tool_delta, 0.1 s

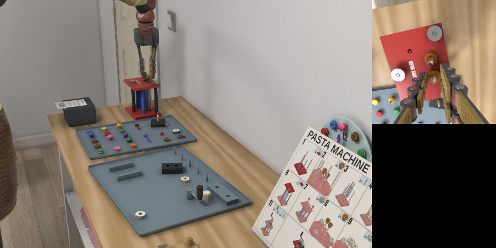R -161 571 1986, -1 100 0, 97 0 26, 21. Base. Camera 745, 0 37 93, 100 1 0

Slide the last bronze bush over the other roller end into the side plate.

R500500506500500500496 B500500500
